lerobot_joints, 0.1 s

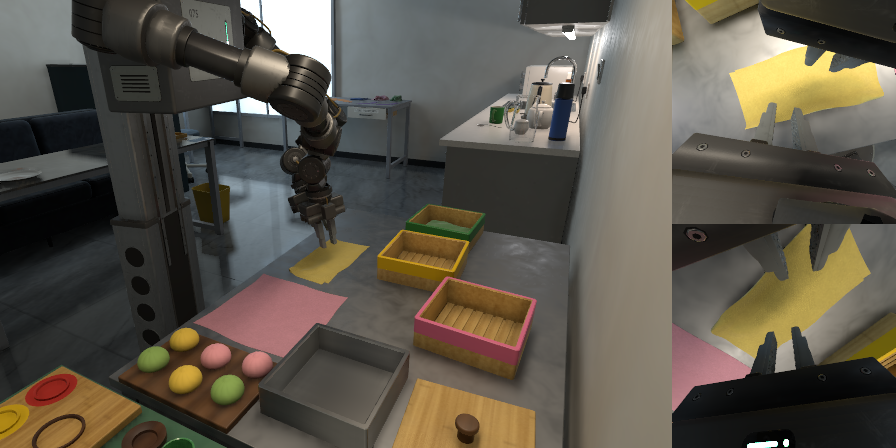R joints 73 -7 -124 87 -56 -24 47, 410 15 72, 14 4 -99, 67 73 12, 22. L joints 41 25 -91 112 -54 -72 104, 373 93 73, 44 -12 -89, -64 -74 -21, 22. Torso joints 901. Base. Camera 712 -993 548, -25 89 -38, 96 26 -1
{"right_j1.pos": 72.9, "right_j2.pos": -7.0, "right_j3.pos": -123.6, "right_j4.pos": 87.2, "right_j5.pos": -56.1, "right_j6.pos": -23.8, "right_j7.pos": 47.3, "right_grip.pos": 20, "left_j1.pos": 41.1, "left_j2.pos": 25.1, "left_j3.pos": -91.1, "left_j4.pos": 112.1, "left_j5.pos": -54.2, "left_j6.pos": -72.2, "left_j7.pos": 103.9, "left_grip.pos": 20, "t1.pos": 900.6, "forward.pos": 0.0, "left.pos": 0.0, "turn_left.pos": 0.0}

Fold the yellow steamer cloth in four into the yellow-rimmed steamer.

{"right_j1.pos": 73.6, "right_j2.pos": -7.8, "right_j3.pos": -123.6, "right_j4.pos": 82.5, "right_j5.pos": -54.9, "right_j6.pos": -17.7, "right_j7.pos": 35.5, "right_grip.pos": 20, "left_j1.pos": 38.4, "left_j2.pos": 24.4, "left_j3.pos": -88.1, "left_j4.pos": 111.6, "left_j5.pos": -52.5, "left_j6.pos": -74.0, "left_j7.pos": 107.9, "left_grip.pos": 20, "t1.pos": 898.4, "forward.pos": 0.0, "left.pos": 0.0, "turn_left.pos": 0.0}
